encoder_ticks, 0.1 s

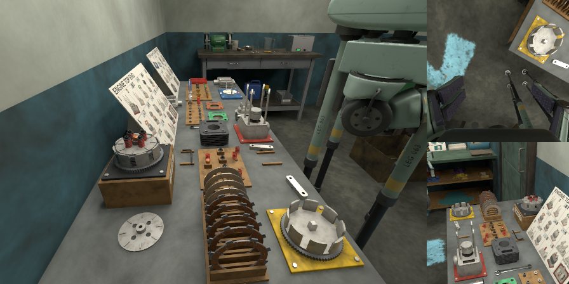R joints -109 110 56 114 -124 -110 -8, 470 253 252, 0 1 -100, -15 -99 -1, 120. Torso joints 596. Base. Camera 903 116 431, -58 -64 -51, -75 67 1
802,3305,2684,3348,637,801,1955,120,596,0,0,2048

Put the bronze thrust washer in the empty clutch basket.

837,3304,2659,3428,595,832,1893,120,596,0,0,2048
